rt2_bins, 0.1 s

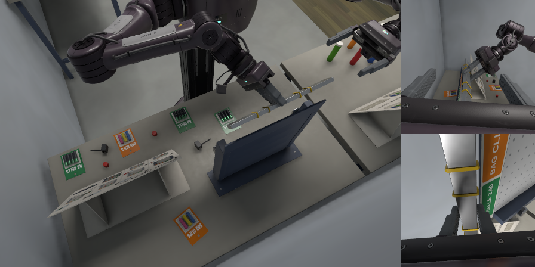R 509 -42 1219, 76 44 -48, -53 1 -84, 30. L 515 135 1320, 0 -100 -7, -100 1 -4, 110. Base. Camera 770 -410 1828, -39 19 -90, 44 90 0

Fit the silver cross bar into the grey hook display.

0 126 127 122 129 120 131 202 128 128 128 128 128 128 0 128 128 128
